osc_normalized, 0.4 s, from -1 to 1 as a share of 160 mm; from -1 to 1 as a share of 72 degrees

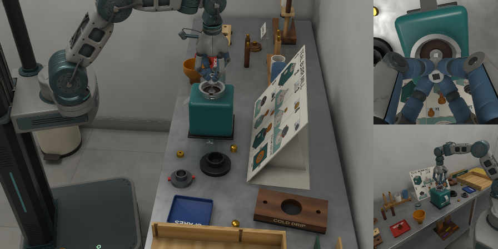R 565 -124 224, 0 0 -100, 95 32 0, 14, tips 0 -16 157, 17 0 157, 0 17 157, -16 0 157. Base. Camera 288 -1358 1057, 11 76 -64, 98 -17 -3

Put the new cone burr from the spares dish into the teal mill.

[-0.006, -0.001, -0.056, 0.000, 0.000, -0.007, 1.00, 0.000, 0.000, 0.000, 0.000, 0.000, 0.000, 0.000, 0.000, 0.000, 0.000, 0.000, 0.000, 0.000, 0.000, 0.000]
